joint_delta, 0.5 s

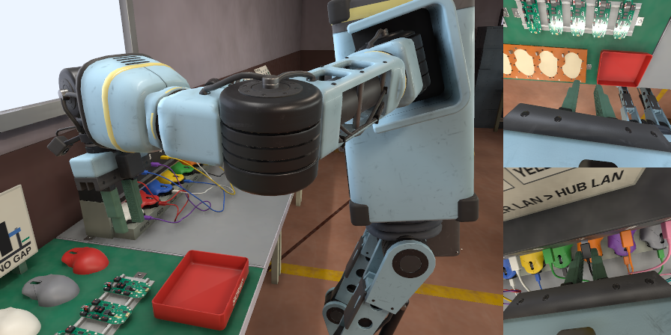R joints 58 30 -29 67 37 -79 11, 639 -365 150, 42 0 -91, 0 -100 0, 16. L joints 81 70 -69 99 87 -102 18, 404 443 248, -14 2 -99, -17 -99 0, 28. Torso joints 508. Base. Camera 80 890 526, 24 -91 -35, -97 -25 -1

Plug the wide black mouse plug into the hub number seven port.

R519486496462496514487484 L500498500497499500499500 B500500500
